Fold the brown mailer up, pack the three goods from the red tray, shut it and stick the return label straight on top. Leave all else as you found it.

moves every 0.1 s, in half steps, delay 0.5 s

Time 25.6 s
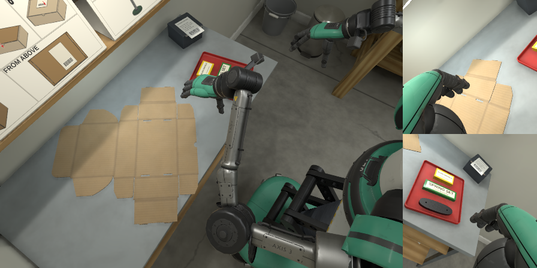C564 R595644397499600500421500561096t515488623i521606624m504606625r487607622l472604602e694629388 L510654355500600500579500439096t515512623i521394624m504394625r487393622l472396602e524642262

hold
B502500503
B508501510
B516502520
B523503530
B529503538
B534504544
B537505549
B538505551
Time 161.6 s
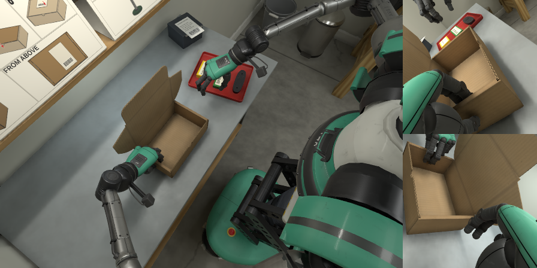C564 R518670380487599498404487474055t515512624i524581625m506582625r490540566l479539559e624599410 L469692314508598518450519415005t515460623i524440625m506439624r490457556l478458550e490618221

R546496534500536500500
R546496534500536500500
R546494534500538500500
R546494534500538500500
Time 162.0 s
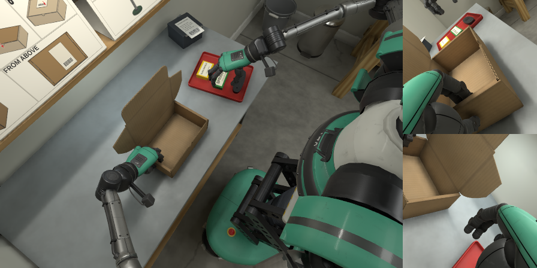C564 R528669388487599501401487501055t515512624i524581625m506582625r490540566l479539559e637599408 L469692314508598518450519415005t515460623i524440625m506439624r490457556l478458550e490618221

R546496534500536500500
R541496532501532498500
R525498519501518498500
hold
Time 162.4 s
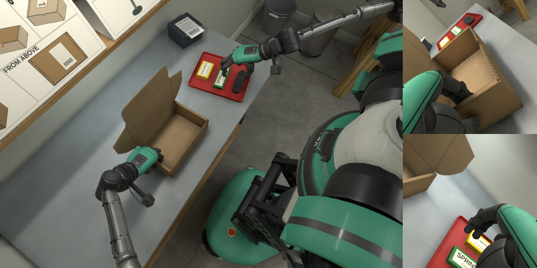C564 R539668395487599504405486527055t515512624i524581625m506582625r490540566l479539559e648598404 L469692314508598518450519415005t515460624i524441625m506440624r490457556l478458550e490618221

R500500500500500500500
hold
R490504509499496497500i500501500m500501500
R459518535497486492500
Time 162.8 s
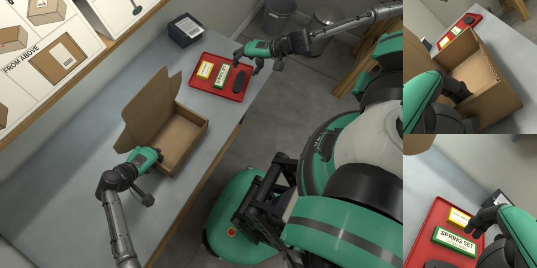C564 R548667402488599507415486551055t515512624i524581625m506582625r490540566l479539559e655596399 L469692314508598518450519415005t515460624i524441625m506440624r490457556l478458550e490618221

R430532560495478487500
R417540569493474486500e406510543
R424546564494474489500e408510533
R451558545496484494500e431512521
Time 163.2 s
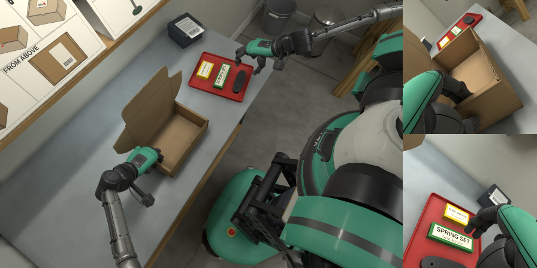C564 R549667403488599507416486553055t515512624i524581625m506582625r490540566l479539559e656596399 L469692314508598517450519415005t515460624i524441625m506440624r490457556l478458550e490618221

R480566518499492497500
R496540505
R502514501
hold
